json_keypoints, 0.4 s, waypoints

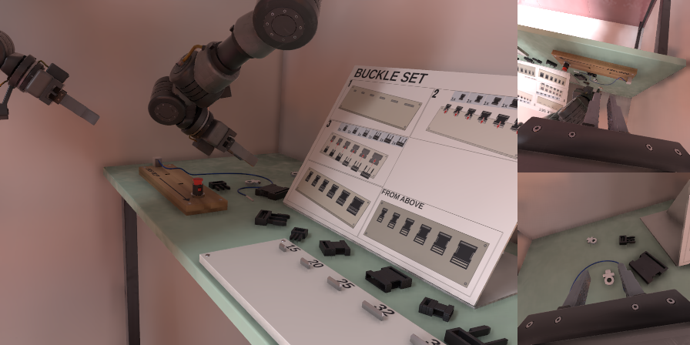R 499 -224 842, 56 -58 -59, -72 -69 0, 50. L 341 45 925, 46 -66 -59, 78 62 -8, 14. Base. Camera -436 -539 1064, 93 28 -25, 30 -95 4
{"right": {"points": [432.1, -153.8, 912.3, 524.6, -199.4, 841.8, 474.2, -248.1, 841.8]}, "left": {"points": [285.6, 124.4, 995.7, 354.1, 55.2, 923.6, 327.3, 34.1, 926.4]}, "base": [0.0, 0.0, 0.000]}

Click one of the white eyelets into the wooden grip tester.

{"right": {"points": [437.8, -161.2, 864.0, 523.3, -214.6, 793.5, 483.7, -251.0, 793.6]}}
